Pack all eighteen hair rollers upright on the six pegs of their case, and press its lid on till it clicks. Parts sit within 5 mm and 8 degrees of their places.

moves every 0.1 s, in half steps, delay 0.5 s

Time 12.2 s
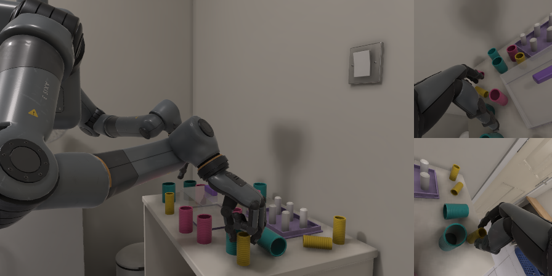C506 R519564402500600500592500460012t516525624i525563625m506543574r487540566e444522337 L493556504500600499413500451096t517513622i529394624m506393625r482393621e396517543

R529448556500466500500
R533462565500466500500i499489497m500500497r500500497
R534474572501466502500
R535480574501466502500m500500497r500501498
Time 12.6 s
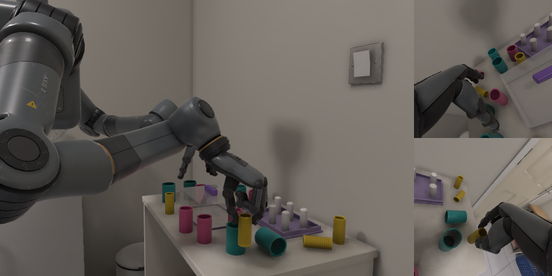C506 R521552404500600500597500476010t516526623i525563625m506544570r487540562e447518335 L493556503500600499413500451096t517513622i529394624m506393625r482393621e396517542

R535486574502466499500
R534490577502466499500
R536492578502466499500t503510498i499489496m500501499r500501499
R536494575502464499500
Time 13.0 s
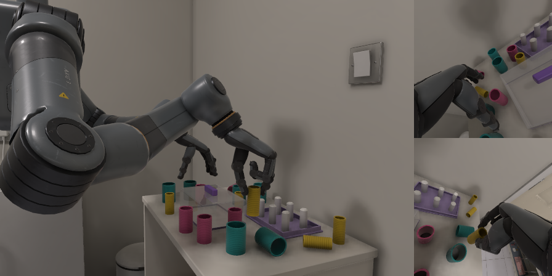C506 R528543418499600500600501502010t516527623i525563625m506544566r487540558e461517340 L493556504500600499413500451096t517513622i529394624m506393625r482393621e396517542

R536496575503464500500
R534500577503466500500
R531514569502468499500
R525524557502472499500
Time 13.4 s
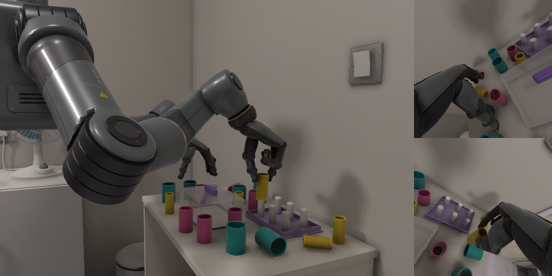C506 R535540435500600499596500528011t516526623i525563625m506544564r487541557e474517349 L493556504500600499413500451096t517513622i529394624m506393625r482393621e396517542

R514528532502482499500
R504526512502490499500
R498516501
hold
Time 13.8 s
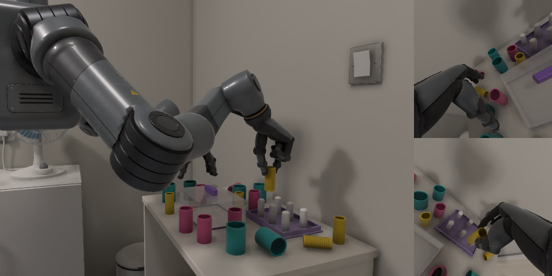C506 R543541451500600500586500552011t517526623i525562625m506545564r487542557e484516359 L493556504500600499413500451096t517513622i529394624m506393625r482393621e396517542

hold
hold
hold
R502518499e499498496
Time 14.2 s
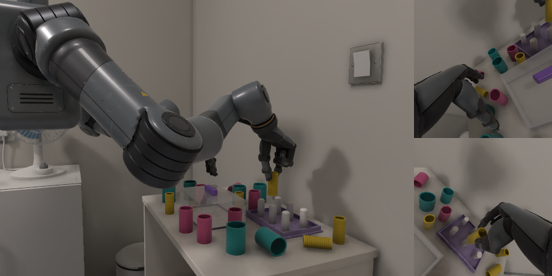C506 R545546455500600500580500560011t517526623i525562625m506545564r487542557e485517362 L493556504500600499413500451096t517513622i529394624m506393625r482393621e396517542

R502534499502500499500
R502532499
R500522500
R500520500
R499524498
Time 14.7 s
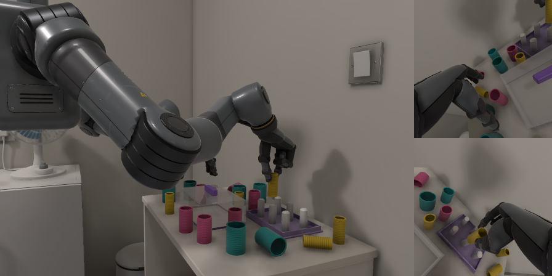C506 R545546455500600500580499559011t517526623i525562625m506545564r487542557e485516361 L493556504500600499413500451096t517513622i529394624m506393625r482393621e396517542

R499534498
R500544500
R500544500
R498536501
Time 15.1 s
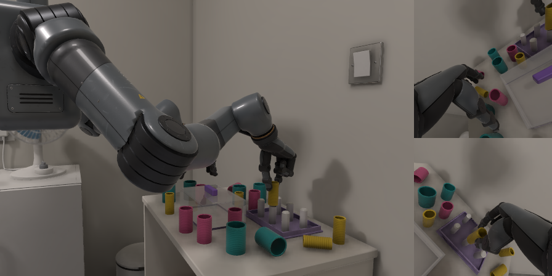C506 R545553455501600501580499559011t517526623i525562625m506545564r487542557e483518361 L493556504500600499413500451096t517513622i529394624m506393625r482393621e396517542

R498518501
R499506498
hold
hold
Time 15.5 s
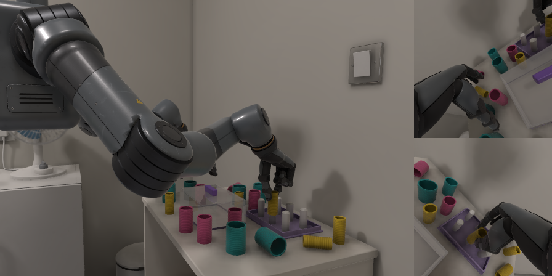C506 R545561455501600501580499559011t517526623i525562625m506545564r487542557e481520362 L493556504500600499413500451096t517513622i529394624m506393625r482393621e396517542

Rt502508499i499492498r500501500
R500500500t501503499i500497499r500501500
Rt500499500i500501500r500499500
Rt500499500i500501500r500499500
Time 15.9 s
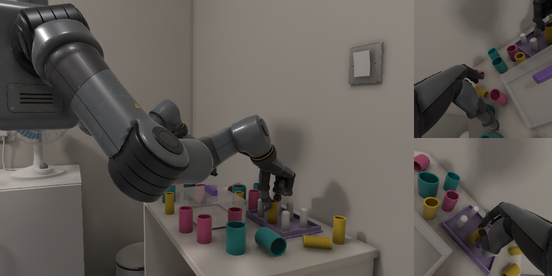C506 R545564455501600501580499559011t517526623i525562625m506545564r487542557e480521362 L493556504500600499413500451096t517513622i529394624m506393625r482393621e396517542

R500498500t500498500i500502500
R500494500t500498500i500502500
R500482500t500495500i501507500m500500502r500500502
R496472498497500500500t500490500i501512500m500499505r500499505
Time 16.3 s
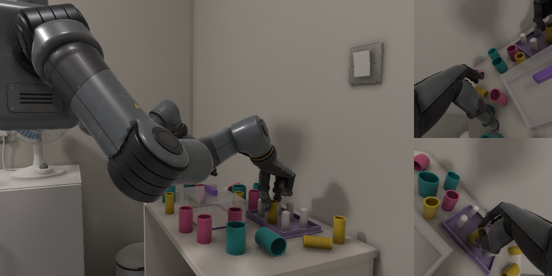C506 R545564455501600501580499559013t517525623i525563625m506545564r486543557e480521362 L493556504500600499413500451096t517513622i529394624m506393625r482393621e396517542

R475464486491506494500t500488500i501514500m500499507r500499505
R449462475486512488500t500493500m500499507r500499506
R424474464481514484500m500500505r500499505
R409486455478514484500m500501503
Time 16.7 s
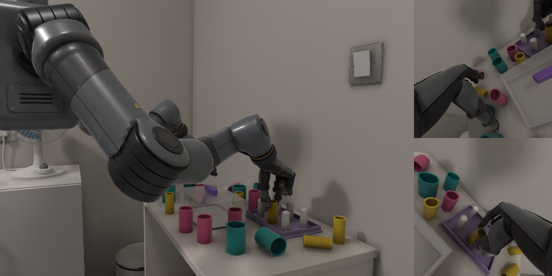C506 R545563455501600501580499559017t516522623i525567625m506545564r487542557e480521362 L493556504500600499413500451096t517513622i529394624m506393625r482393621e396517542

R404492452476516485500m500501502r500500502e471504471
R403494453476516485500e473504477
R405496453476516485500m500500501e472508486
R405500453475516483500e474512492
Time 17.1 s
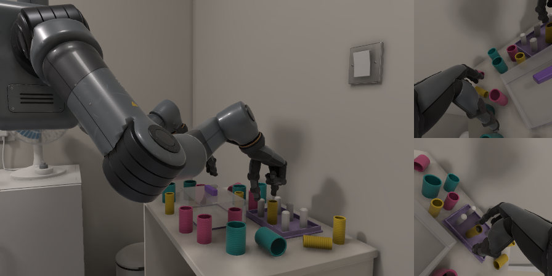C506 R535556450508599491584498554034t516512623i527580625m506543573r487540564e477521357 L493556504500600499413500451096t517513622i529394624m506393625r482393621e396517542

R411510457476516485500
R421520461480514487500
R451524477486510491500
R477526489489506496500
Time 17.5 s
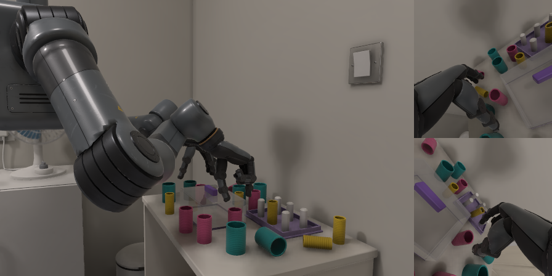C506 R515554439518595474590495544034t516512623i527581625m506544575r487540566e470522352 L494556504500600499413500451096t517513622i529394624m506393625r482393621e396517542

R492518496493504498500 L500500500
hold
hold
hold
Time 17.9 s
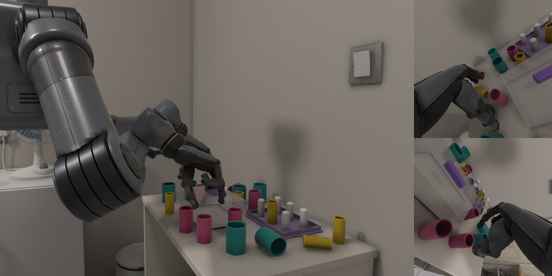C506 R500557430524588459593491536034t516512623i527581625m506544575r487540566e465525351 L493556504500600499413500451096t517513622i529394624m506393625r482393621e396517542

hold
hold
R500514500t500505500i499495500
R500526500
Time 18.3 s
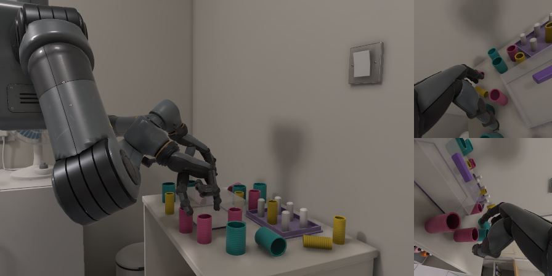C506 R499559430525587456593491534034t516512623i527581625m506544575r487540566e465526352 L493556504500600499413500451096t517513622i529394624m506393625r482393621e396517542

R499528498i499495500
R499522498t500504500i499495500
R500514500i499495500
Rt500504500i499494500
R500502500t500504500i499494500
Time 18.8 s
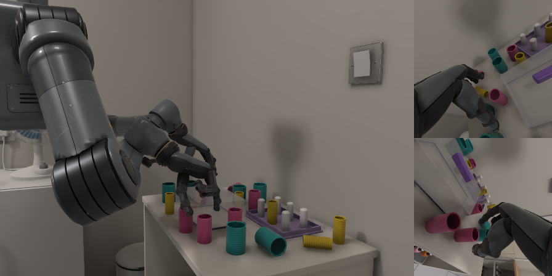C506 R499561430525587456593491534031t516514624i526578625m506544575r487540566e464527352 L493556504500600499413500451096t517513622i529394624m506393625r482393621e396517542

R500500500t500504500i499494500
R500498500t500504500i499494500
R500492500t501502500i500497499
R500484500t501506499i499494498m500500498r500500499e509494498
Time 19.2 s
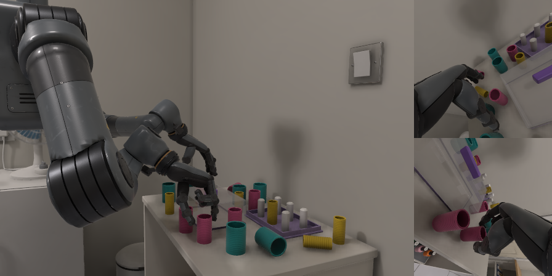C506 R499565430525587456593491534023t516518624i526572625m506544575r487540566e463527352 L493556504500600499413500451096t517513622i529394624m506393625r482393621e396517542

R503472500500498500500t501511498i499490497m500500497r500500497
R509452506500490500500m500500497
R520434510500484500500t501512498i499489497m500500497r500500497
R541434522500480500500t502512498i499489497m500500497r500500497
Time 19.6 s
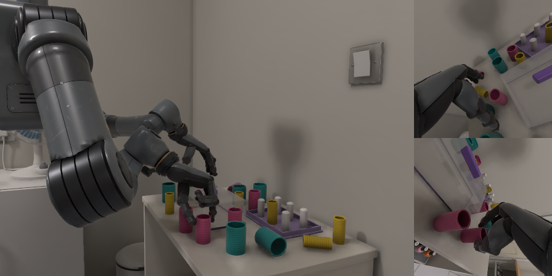C506 R499565430525587456593491534018t516521624i525567626m506544575r487540566e463527352 L493556504500600499413500451096t517513622i529394624m506393625r482393621e396517542

R561440535500478500500m500500497r500500497e548478511
R574454542500478500500t503511498m500500497r500500497e549476516
R579468546500476500500e543476518
R581476545500476500500m500500497r500501497e539478516
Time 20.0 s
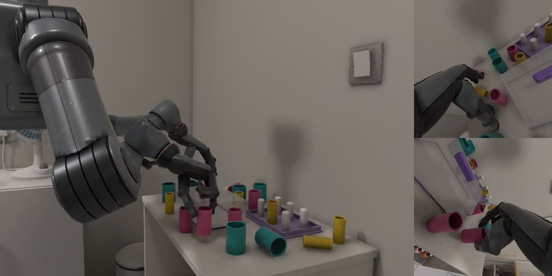C506 R500557430527587458592491539017t515522623i525566625m506544572r487540564e467524351 L493556504500600499413500451096t517513622i529394624m506393625r482393621e396517542

R583478545502476499500e539478519
R583482545503478500500m500500497e537478520
R582486546503478500500r500501499e534478522
R577500543502478499500
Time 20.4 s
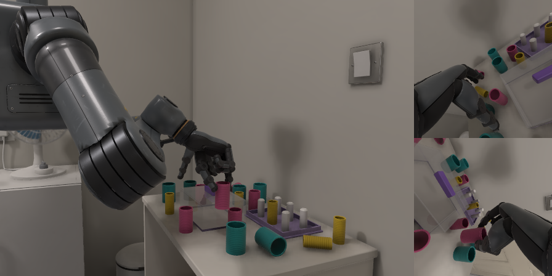C506 R514545438533587463584491554017t515522624i525566625m506544568r487540560e477519355 L493556504500600499413500451096t517513622i529394624m506393625r482393621e396517542

R565514537502480499500
R538524521502486499500
R513526508500492500500
R503518500
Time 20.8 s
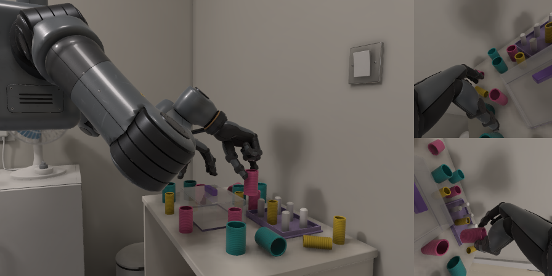C506 R532541449539587469573491567017t516522624i525566625m506544565r487541557e485514360 L493556503500600499413500451096t517513622i529394624m506393625r482393621e396517543

hold
hold
hold
hold
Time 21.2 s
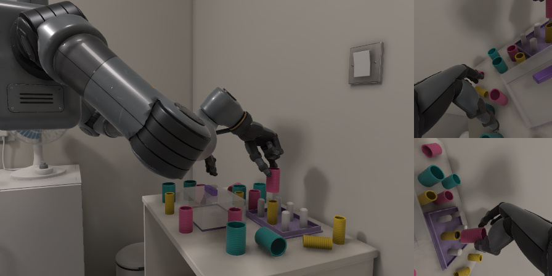C506 R544543456543587474564491576017t516522624i525566625m506544564r487542557e488513362 L493556504500600499413500451096t517513622i529394624m506393625r482393621e396517542

R497506502503500498500
R494510505504500495500
R494512502
R498512501
R500514500
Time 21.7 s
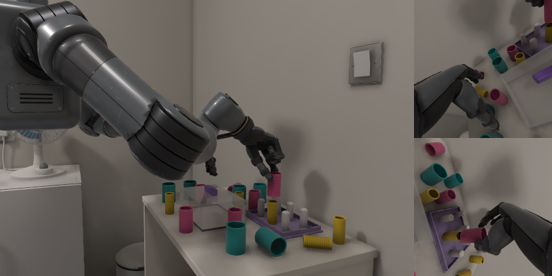C506 R544545456543587474564491576017t516522624i525566625m506544564r487542557e487514362 L493556504500600499413500451096t517513622i529394624m506393625r482393621e396517542

R500516500
R500520500
R500524500
R498534501
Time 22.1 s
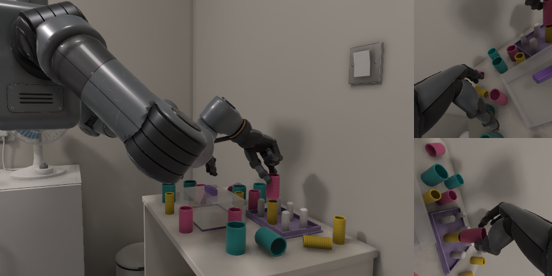C506 R543547456545586476564488576017t516522624i525566625m506544564r487542557e486515362 L493556504500600499413500451096t517513622i529394624m506393625r482393621e396517542

R499544498
R499546498
R500544500
R500530500
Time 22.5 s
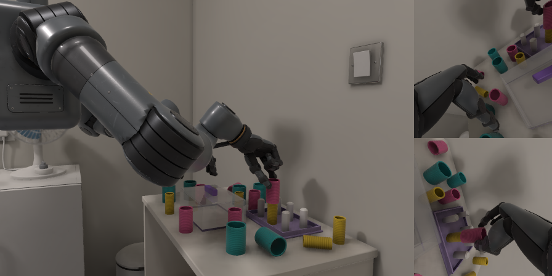C506 R543551456545586476564488576017t516522624i525566625m506544564r487542557e485516362 L493556504500600499413500451096t517513622i529394624m506393625r482393621e396517542

R500518500t504512498m500501499r500501499
hold
hold
R499500498
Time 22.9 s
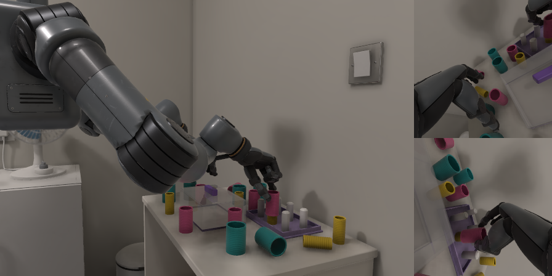C506 R543560456545586476564489576017t516522624i525566625m506544564r487542557e482519363 L493556504500600499413500451096t517513622i529394624m506393625r482393621e396517542

hold
R500500500t501509498i499492498
Rt501503499i500497499
R500502500t500499500i500501500
